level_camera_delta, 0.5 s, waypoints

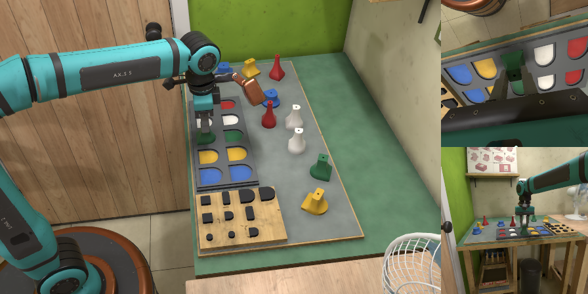R -71 745 830, 0 100 0, -9 0 100, 25. Base. Camera 823, -3 71 70, 100 4 0

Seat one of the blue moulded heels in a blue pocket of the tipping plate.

R501480503500496500512 B500500500
